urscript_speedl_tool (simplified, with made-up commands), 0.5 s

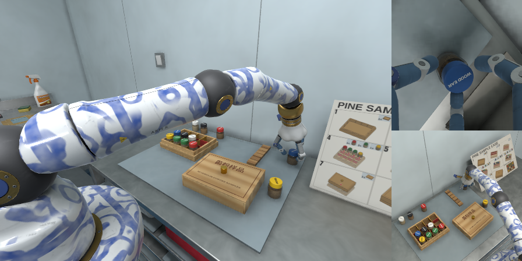R 361 374 619, 30 93 20, 86 -17 -48, 49, tips 0 -33 146, 28 16 146, -28 16 146. Base. Camera 1282, -2 39 92, 100 5 0

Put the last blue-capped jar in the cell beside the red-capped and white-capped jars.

speedl(in_tool([0.000, 0.000, 0.002, 0.00, 0.00, 0.00]), a=5)
rq_move(187)
set_thumb([0.000, 0.012, 0.000])
set_index([-0.010, -0.005, 0.000])
set_middle([0.011, -0.004, 0.000])
set_base([0.000, 0.000, 0.000])
